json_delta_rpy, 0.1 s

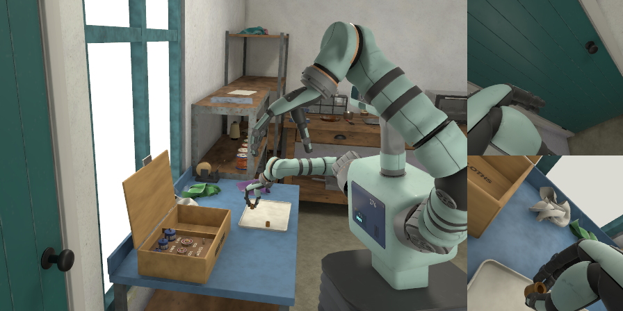R 297 -571 84, 0 0 -100, 77 -64 0, 11, tips 13 25 105, 18 49 105, 4 49 106. L 465 289 568, 0 0 -100, -100 0 0, 81, tips 13 10 103, 18 -89 104, 3 -90 105. Base. Camera 683 955 758, -19 -94 -28, -98 19 3

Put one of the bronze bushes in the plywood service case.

{"right": {"position": {"x": 10.5, "y": 10.8, "z": 10.2}, "rotation": {"roll": 0.0, "pitch": 0.0, "yaw": 1.7}, "grip": 0.00, "thumb": {"thumb_x": 0.0, "thumb_y": 1.0, "thumb_z": -0.5}, "index": {"index_x": -0.2, "index_y": -1.0, "index_z": -0.6}}}
